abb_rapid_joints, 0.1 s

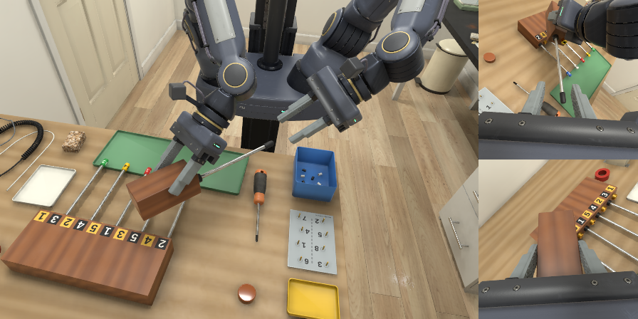R joints -27 42 -12 97 100 -52 128, 597 -195 182, 56 -51 -65, -76 -62 -17, 60. L joints -6 25 2 102 39 44 107, 494 27 246, 19 -75 -63, -82 -47 31, 40. Torso joints 488. Camera 980 -55 639, -70 -2 -71, -8 100 5
T_ROB_R: MoveAbsJ [-27.0,41.6,-12.0,96.7,99.7,-51.7,127.9], vmax, fine, tool0;
T_ROB_R: g_MoveTo 59.8;
T_ROB_L: MoveAbsJ [-5.8,24.9,2.3,101.8,39.5,43.8,106.6], vmax, fine, tool0;
T_ROB_L: g_MoveTo 40.0;
Set_torso [487.6];

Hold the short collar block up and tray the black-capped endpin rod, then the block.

T_ROB_R: MoveAbsJ [-28.2,40.3,-12.8,98.2,102.5,-56.6,132.5], vmax, fine, tool0;
T_ROB_R: g_MoveTo 49.9;
T_ROB_L: MoveAbsJ [-8.8,27.4,3.3,102.4,40.1,38.8,107.5], vmax, fine, tool0;
